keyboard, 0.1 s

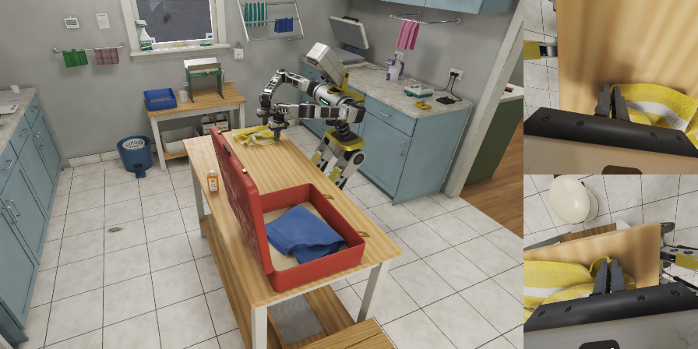R 16 949 2019, -5 100 -2, 92 5 38, 4. L 92 949 1819, -5 100 -2, -92 -5 -38, 5. Base. Camera 1818, 0 56 83, 100 1 0

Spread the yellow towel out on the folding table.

R> a1 r9 x4 L> r9 s2 x5
